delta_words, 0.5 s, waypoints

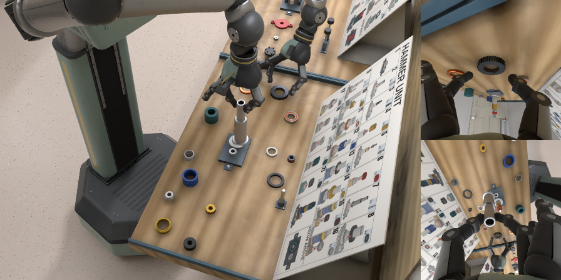R 68 889 822, -1 100 0, -85 -1 53, 14, tips 0 -19 144, 23 84 143, 0 13 146, -23 81 144. L 219 1108 1111, -36 84 -41, 74 -1 -67, 65, tips 0 42 145, 23 -101 130, 0 -41 147, -23 -101 130. Camera 1945, 0 78 62, 100 0 0

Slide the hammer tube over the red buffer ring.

R right 5 up 13 away 68 tipaway 0 close 14t500517493i500497501m500475488r500499500 L right 0 open 1t500500500i500498498m500500500r500498498
